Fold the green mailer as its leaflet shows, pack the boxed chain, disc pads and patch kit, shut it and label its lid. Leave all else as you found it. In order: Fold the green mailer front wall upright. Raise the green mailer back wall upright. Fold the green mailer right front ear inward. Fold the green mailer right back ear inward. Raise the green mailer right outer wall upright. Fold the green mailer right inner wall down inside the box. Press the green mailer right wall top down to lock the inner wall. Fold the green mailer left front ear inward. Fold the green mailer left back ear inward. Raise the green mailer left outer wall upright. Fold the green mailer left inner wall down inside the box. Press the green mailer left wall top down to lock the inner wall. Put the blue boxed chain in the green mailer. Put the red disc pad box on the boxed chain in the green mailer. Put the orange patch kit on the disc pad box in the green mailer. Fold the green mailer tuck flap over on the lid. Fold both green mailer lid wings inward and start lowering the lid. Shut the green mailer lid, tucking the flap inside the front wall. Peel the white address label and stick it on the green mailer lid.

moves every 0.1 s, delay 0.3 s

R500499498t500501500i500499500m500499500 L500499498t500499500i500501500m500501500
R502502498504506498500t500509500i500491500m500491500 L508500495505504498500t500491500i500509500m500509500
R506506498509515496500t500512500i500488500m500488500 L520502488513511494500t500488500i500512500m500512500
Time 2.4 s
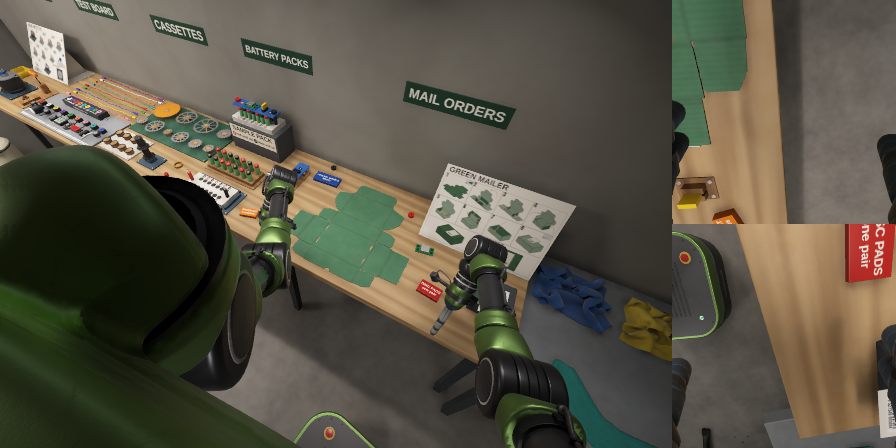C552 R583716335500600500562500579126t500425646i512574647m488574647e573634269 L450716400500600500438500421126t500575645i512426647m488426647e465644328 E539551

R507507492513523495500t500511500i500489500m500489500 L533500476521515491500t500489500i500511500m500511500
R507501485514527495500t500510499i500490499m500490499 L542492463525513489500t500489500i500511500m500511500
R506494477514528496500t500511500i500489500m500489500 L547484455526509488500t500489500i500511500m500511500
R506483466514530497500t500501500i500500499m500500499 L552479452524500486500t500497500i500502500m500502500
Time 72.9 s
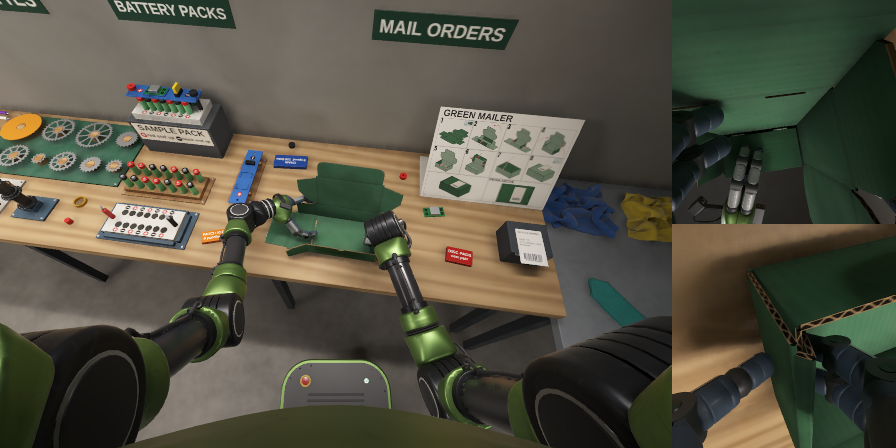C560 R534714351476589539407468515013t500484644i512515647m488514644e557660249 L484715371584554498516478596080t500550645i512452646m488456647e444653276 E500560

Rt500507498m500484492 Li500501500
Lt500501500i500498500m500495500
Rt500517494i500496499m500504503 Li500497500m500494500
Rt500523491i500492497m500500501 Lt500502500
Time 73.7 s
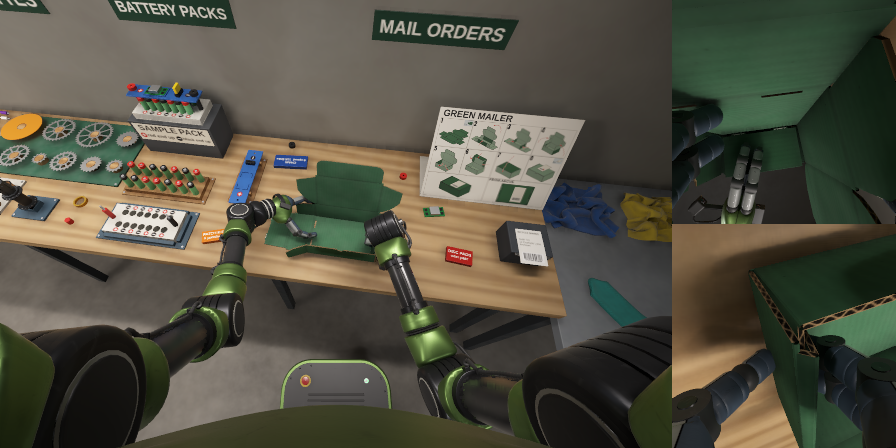C560 R534714351476589539407468516009t500488648i512513648m488516645e557660249 L484715371584554498516478596084t500551645i512450646m488450647e444653276 E500560

hold
Li500497500
Li500496500
Rt500517492i500484493m500487495
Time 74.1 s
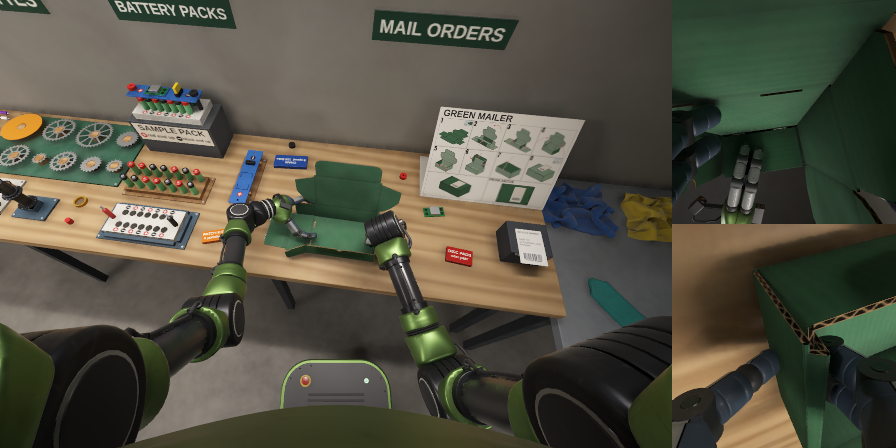C560 R534714351476589539407468516006t500490647i512511647m488515645e557660249 L484715371584554498516478596087t500553645i512449646m488448647e444653276 E500560

hold
hold
Li500496500
hold
R501499498t500517493m500486494
R501498497 Li500496500
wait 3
R501500499 L500500499
R501501499 L499499502501500503500
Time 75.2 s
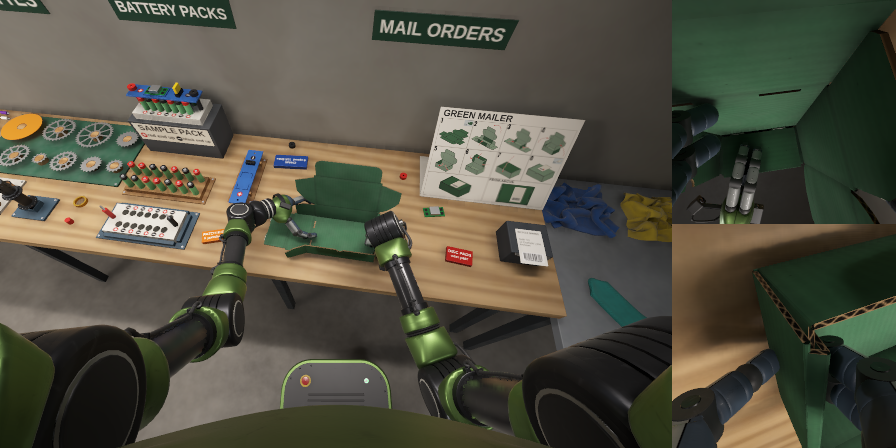C560 R534714350476589539407468515006t500489647i512511647m488515645e557660249 L484714371584554498516478596088t500553645i512448647m488448647e444653277 E500560

R500503499t500516493m500485493 L497498507502500507500
R500504499 L488491515504501519500
R500504499 L477483521505501529500
R500504499 L464477515505500529500i500501500
L456476502504499522500i500502500
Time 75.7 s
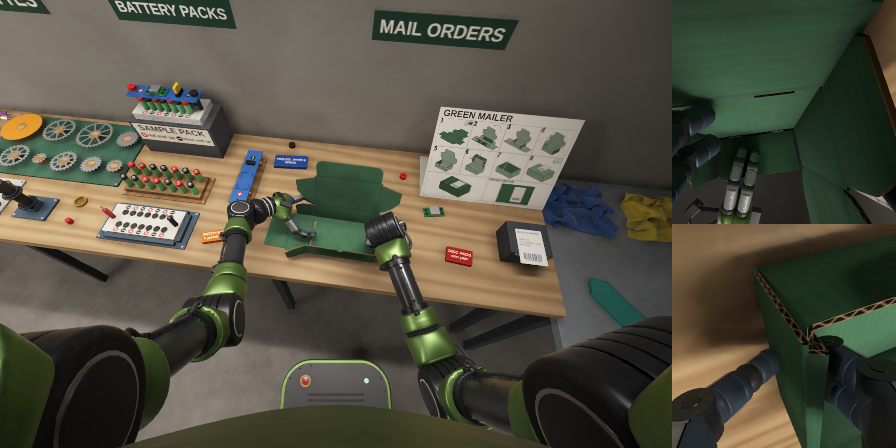C560 R534715350476589539407468516006t500489647i512511647m488514645e557660249 L483714373581558498517479596089t500553645i512445647m488448647e444653277 E500560

L455479492503499515500i500503500
L460481491502500511500
L474488494
hold
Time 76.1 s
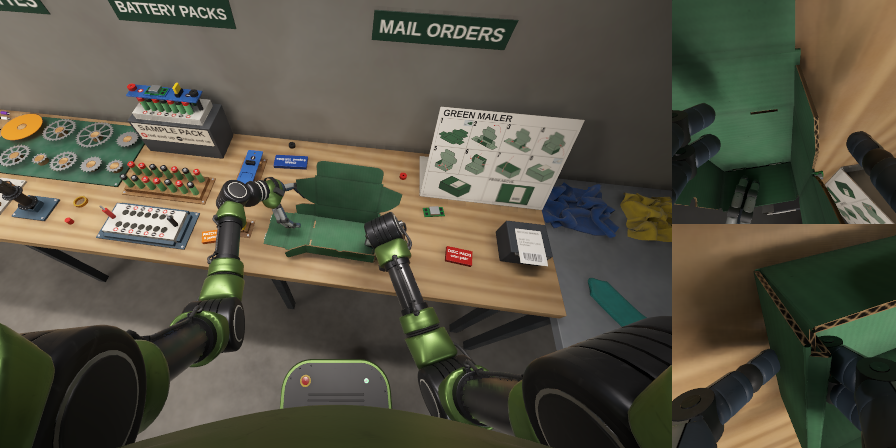C560 R534715350476589539407468515005t500490647i512510646m488514644e557660249 L470707377559581502524480595089t500553645i512446647m488448647e444654275 E500560

L498499498500500501500
L500499499
hold
L501499498501501500500t500496500i500504500m500504500
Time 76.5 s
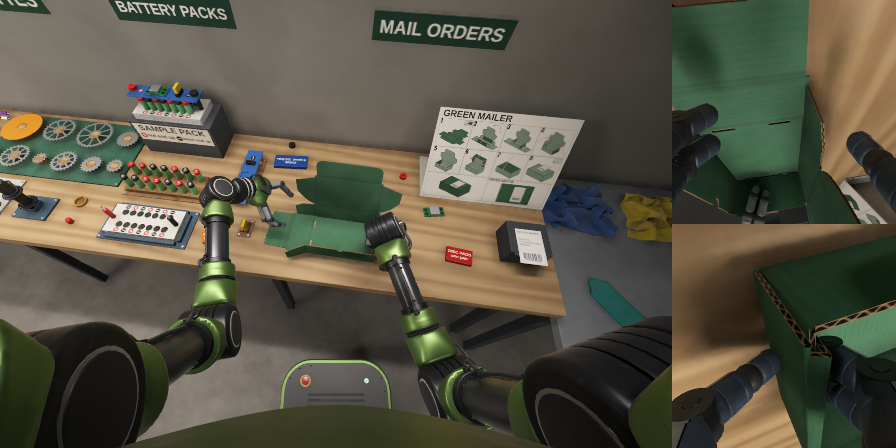C560 R534715351476589539407468516005t500490647i512510646m488514644e557660249 L461704375553585503526481595088t500553645i512448647m488448647e443655272 E500560

L504500493507509503500t500488500i500512500m500512500
L508500486515518506500t500488500i500512500
L515498480526530511500t500488500i500512500m500512500
L521496477536539514500t500488500i500512500m500512500
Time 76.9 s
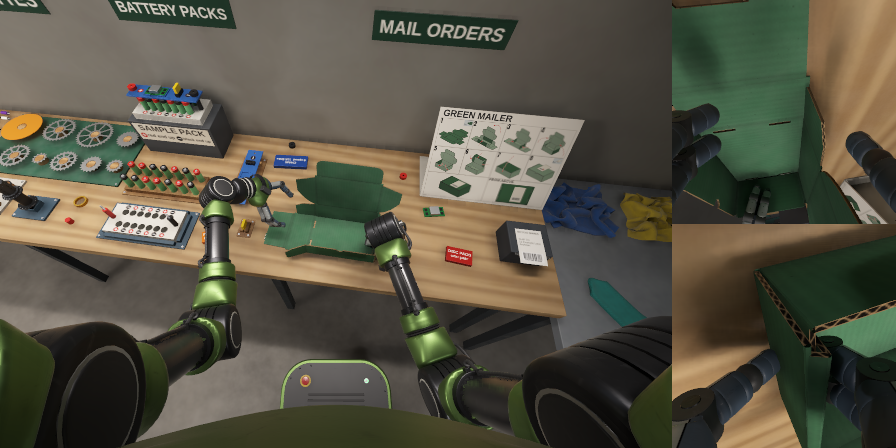C560 R534715350476589539407468516005t500490647i512510646m488514644e557660249 L461704374552585503527480594084t500551645i512450647m488450647e443655271 E500560

L526494479542543516500t500488500i500512500m500512500
L529493483544543517500t500488500i500512500m500512500
L531492488544542518500t500488500i500512500m500512500
L533492491543542519500t500496499i500503499m500504499
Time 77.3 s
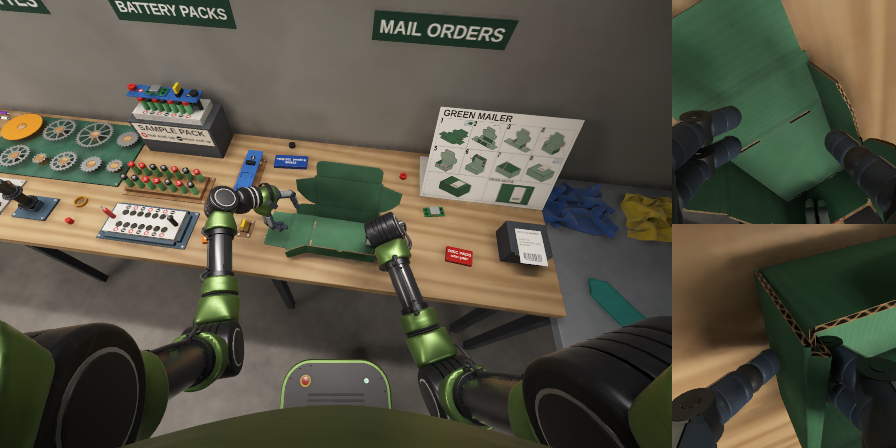C560 R534715350476589539407468516005t500490647i512510646m488514644e557660249 L467703368542589515563459566053t500535646i512465647m488465647e445657264 E500560

L535492494543542519500t500486495i500511497m500511497
L536492496542542520500t500498500i500502500m500502500
L536493496542543520500t500488497i500510498m500510498
L535493496541543521500t500504502i500500501m500499501
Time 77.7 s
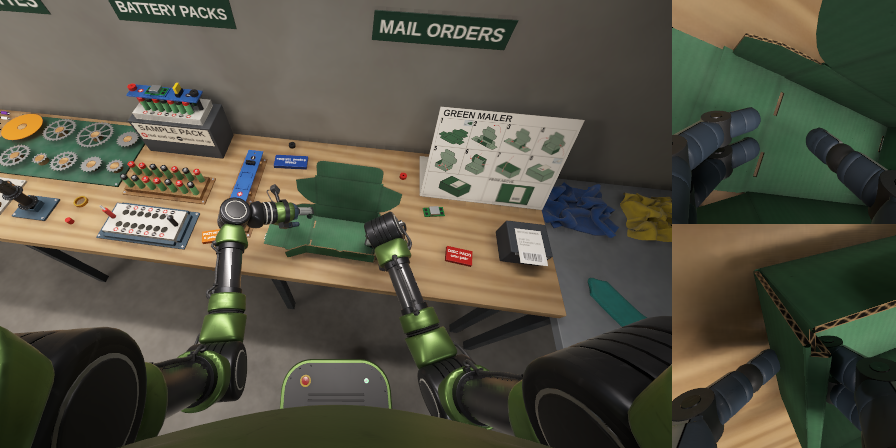C560 R534715351476589539407468515005t500490647i512510646m488514644e557660249 L478700365536583542592460501031t500524645i512475646m488476646e447659255 E500560

L534493496541543521500t500495499i500505499m500505499
L534492496540543521500t500506502i500497501m500497501
L534492496540544521500
L534492497540544521500i500497501
